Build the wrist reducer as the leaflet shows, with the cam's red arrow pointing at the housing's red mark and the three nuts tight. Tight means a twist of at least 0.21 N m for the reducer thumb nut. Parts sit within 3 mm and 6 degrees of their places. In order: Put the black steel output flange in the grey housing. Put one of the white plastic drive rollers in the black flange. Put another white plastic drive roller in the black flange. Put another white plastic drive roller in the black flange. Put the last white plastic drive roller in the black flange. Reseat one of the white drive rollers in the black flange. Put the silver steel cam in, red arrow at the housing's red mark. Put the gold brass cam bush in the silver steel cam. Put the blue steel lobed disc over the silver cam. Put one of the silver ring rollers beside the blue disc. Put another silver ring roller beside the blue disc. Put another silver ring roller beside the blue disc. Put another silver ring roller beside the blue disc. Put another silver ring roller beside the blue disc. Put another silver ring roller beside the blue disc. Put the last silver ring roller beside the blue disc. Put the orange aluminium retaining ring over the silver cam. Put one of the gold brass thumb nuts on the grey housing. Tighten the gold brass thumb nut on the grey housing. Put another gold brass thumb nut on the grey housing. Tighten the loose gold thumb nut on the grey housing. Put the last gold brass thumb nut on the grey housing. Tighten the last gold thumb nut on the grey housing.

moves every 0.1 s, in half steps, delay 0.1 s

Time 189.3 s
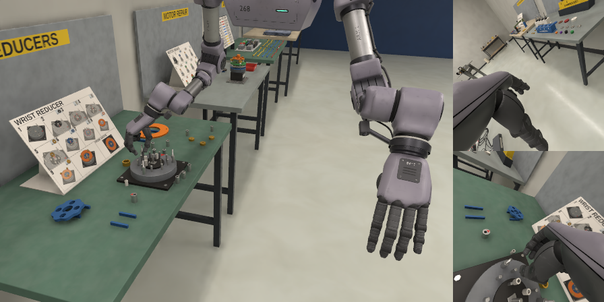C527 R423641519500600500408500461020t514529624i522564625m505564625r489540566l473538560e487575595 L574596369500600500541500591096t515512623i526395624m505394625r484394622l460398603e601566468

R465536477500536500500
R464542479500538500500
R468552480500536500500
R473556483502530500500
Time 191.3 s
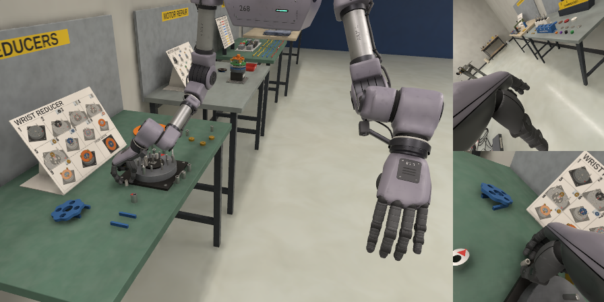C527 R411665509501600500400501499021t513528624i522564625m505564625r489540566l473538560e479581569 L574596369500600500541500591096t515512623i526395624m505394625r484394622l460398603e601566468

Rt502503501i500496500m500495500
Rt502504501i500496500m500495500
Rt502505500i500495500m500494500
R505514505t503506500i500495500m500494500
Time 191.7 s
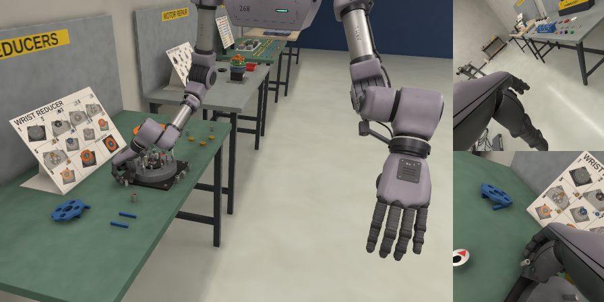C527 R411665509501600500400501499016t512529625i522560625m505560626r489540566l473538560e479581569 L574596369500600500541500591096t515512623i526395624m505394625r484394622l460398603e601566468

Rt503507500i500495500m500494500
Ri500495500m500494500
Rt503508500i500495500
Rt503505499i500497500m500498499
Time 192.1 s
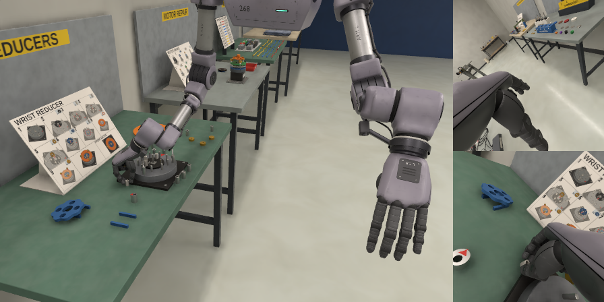C527 R412665509501600500400501499009t512531625i521555625m505554626r489540566l473538560e479581569 L574596369500600500541500591096t515512623i526395624m505394625r484394622l460398603e601566468

Rt503510498i500499499m500497498r500500499l500500499
Rt504514496i500498498m500495497r500500497l500500497
hold
R500510506t504514496i500497499m500494497r500500497
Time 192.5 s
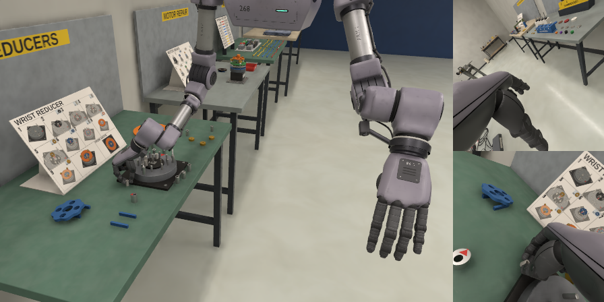C527 R412665509501600500400501499006t512532625i521552624m505553626r489540564l473538558e479581569 L574596369500600500541500591096t515512623i526395624m505394625r484394622l460398603e601566468

R502486509r500500497l500500498
R506454510500498502500t501511497l500500498
R515424516500488500500i500495499m500493497r500500497l500500498
R526410521500478500500t499508498m500494497r500501497l500500498
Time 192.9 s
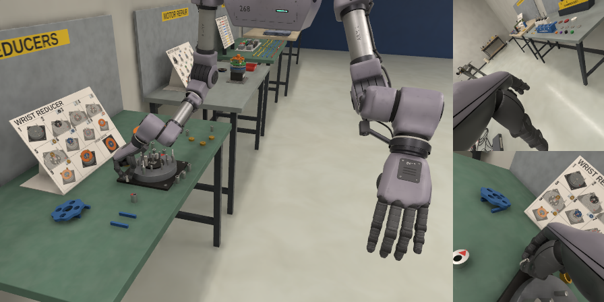C527 R413656510500600500400500495003t515535624i521554625m505553626r489540560l473538555e482581576 L574596369500600500541500591096t515512623i526395624m505394625r484394622l460398603e601566468

R538420530500470500500t499509498i500494498l500501498
R547434536500464500500r500501498l500501498
R549452537500464500500t499510497r500501498l500501498
R550464539500462500500i500496498m500495498
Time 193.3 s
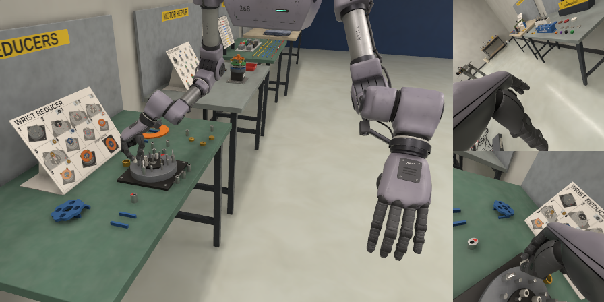C527 R422641518500600500404500471003t514534625i521553625m505553626r488542557l473539552e489576593 L574596369500600500541500591096t515512623i526395624m505394625r484394622l460398603e601566468

R550478539500462500500
R548490539500462500500r500501499l500501499
R549502537500462498500
R547512536500464498500
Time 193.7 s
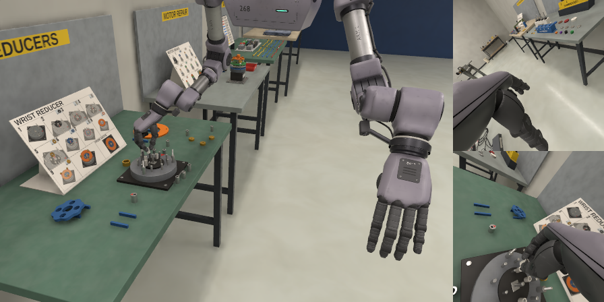C527 R432638525500600501414500448003t513535625i521553625m505553626r488543556l472539551e493571604 L574596369500600500541500591096t515512623i526395624m505394625r484394622l460398603e601566468

R543532533498466500500
R536550530498472500500
R522550518499482498500
R509538506
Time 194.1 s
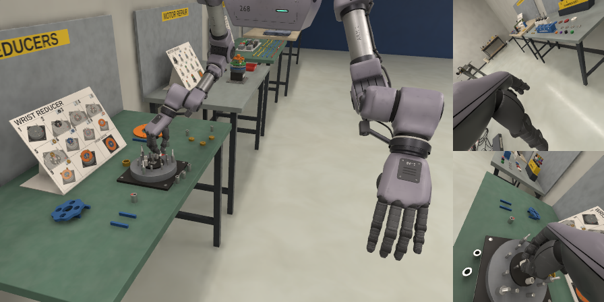C527 R441647532500600500429500429003t513535625i521553625m505553626r488543556l472540551e497565611 L574596369500600500541500591096t515512623i526395624m505394625r484394622l460398603e601566468

R500520500t499508498l500501500
Rt499507498i500497499r500500501l500500501
Rt500509498i500497499
Rt501510497i500497499
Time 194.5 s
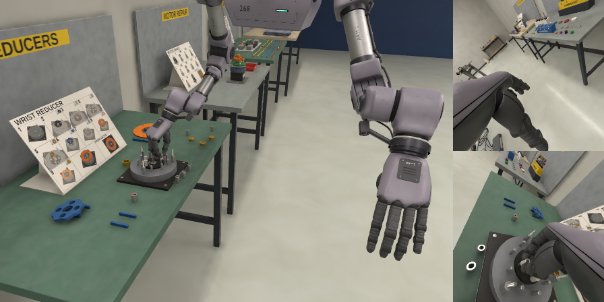C527 R441649532500600500430500429003t512534625i521552624m505552625r488543556l472540552e497565611 L574596369500600500541500591096t515512623i526395624m505394625r484394622l460398603e601566468

R500504500502500500500t501511497
R498504500504500499500r500500499l500500499
R495504497507502496500i500496499
R493506494510502494500l500501499
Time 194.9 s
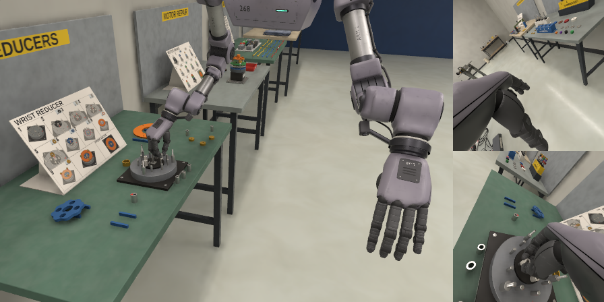C527 R440649532501600502430503429003t512534625i521552624m505552625r488543556l472540551e496566610 L574596369500600500541500591096t515512623i526395624m505394625r484394622l460398603e601566468

R495506495509500496500
R497504495505500497500
R499504498
hold
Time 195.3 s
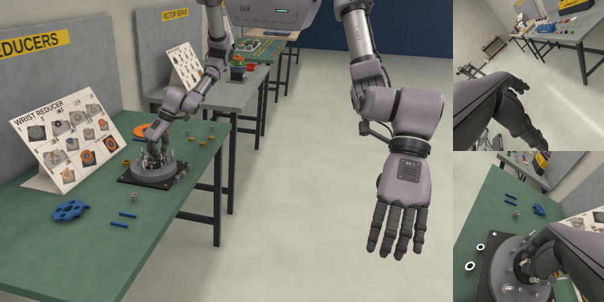C527 R440649531504600506430507429003t512534625i521552625m505552625r488543556l472541551e495567608 L574596369500600500541500591096t515512623i526395624m505394625r484394622l460398603e601566468

hold
Rt501508498i500497499m500497499r500500501
Rl500499501
R500500500500500502500r500499502l500499502
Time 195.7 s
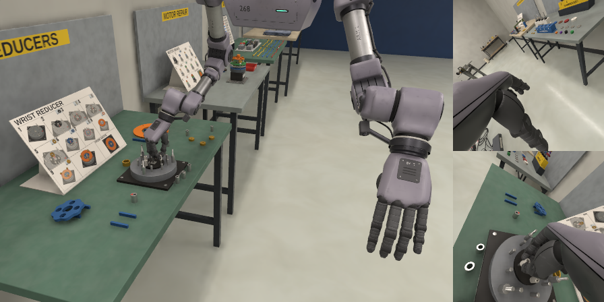C527 R440650531504600506430507429004t512534625i521552625m505553626r488543556l472540551e495568608 L574596369500600500541500591096t515512623i526395624m505394625r484394622l460398603e601566468

R502500500498500508500m500496498
R503500503499500512500
R504502501499500512500
R502502500498500510500
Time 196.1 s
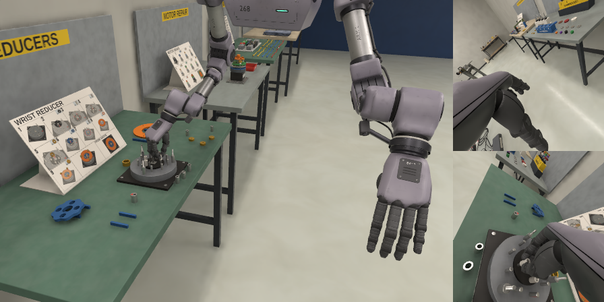C527 R440650531496600506430502429004t512534625i521552625m505553626r488542558l472540553e498567608 L574596369500600500541500591096t515512623i526395624m505394625r484394622l460398603e601566468

R502502500
R500508500
R499518498
R498522500
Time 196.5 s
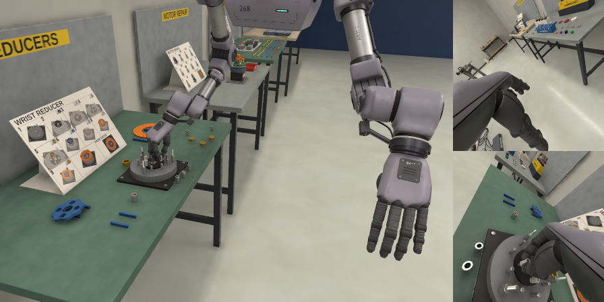C527 R440652531494600505430499429004t512534625i521552625m505553626r488542558l472540553e499568607 L574596369500600500541500591096t515512623i526395624m505394625r484394622l460398603e601566468

R500520500
R498514500t502508498
Rt502509498i500496498
Rt502510497
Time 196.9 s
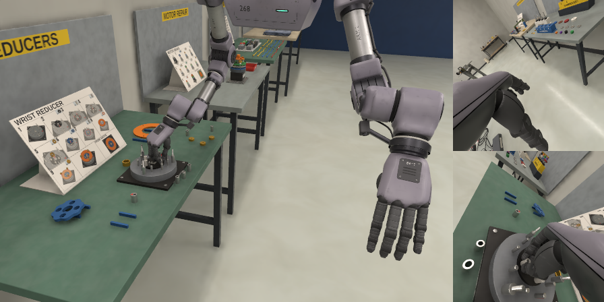C527 R440654531494600505430499429003t512534625i521552624m505552625r488542557l472540552e498568606 L574596369500600500541500591096t515512623i526395624m505394625r484394622l460398603e601566468

Rt502511497r500500499l500500499
Rr500501499
Rt501506498i500498499m500498499r500500499
Rt500499500i500499500m500499500r500500501l500500501
Ri500501500m500501500l500500501
Rt500499500
Ri500502500m500502500
Rt500499500m500502500
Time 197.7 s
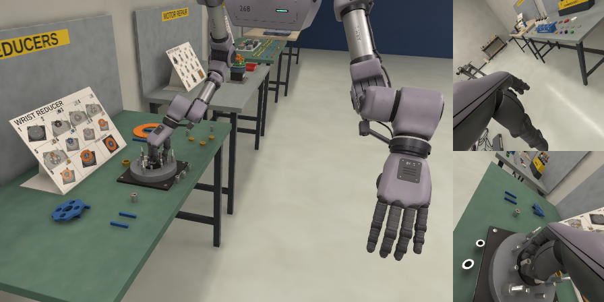C527 R440655531494600505430499429007t512531625i521553624m505553626r488542558l472540553e498569606 L574596369500600500541500591096t515512623i526395624m505394625r484394622l460398603e601566468

Rt500496500i501506500m500506500
Rt502494500i501510501m500511500r500499504l500499503
Rt502496500r500499505l500499504
Rt502500500r500499505l500498505
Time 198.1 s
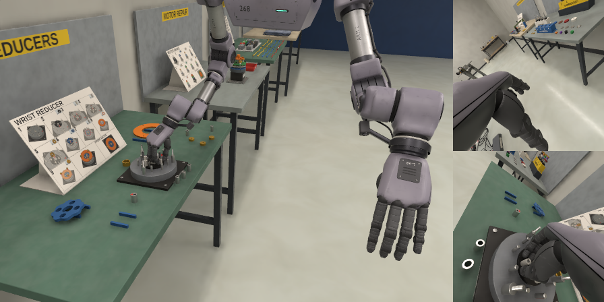C527 R440655531494600505430499429019t513527625i522561625m505561625r488541560l473539554e498568606 L574596369500600500541500591096t515512623i526395624m505394625r484394622l460398603e601566468

Rt501503500i500502500r500499504l500499504
Rm500501500r500499503
R500488500
R500466500
